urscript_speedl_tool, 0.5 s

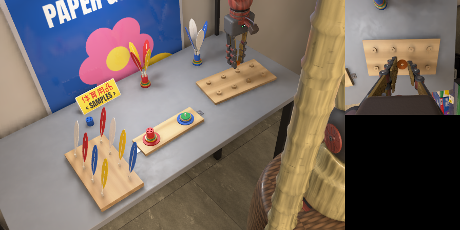R 176 773 1063, 0 100 1, 87 -1 49, 26. Base. Camera 873, -5 70 72, 100 7 0

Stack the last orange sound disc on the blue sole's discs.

speedl(in_tool([-0.083, -0.272, -0.011, -0.01, -0.01, -0.09]), a=5)
rq_move(212)
set_base([0.000, 0.000, 0.000])
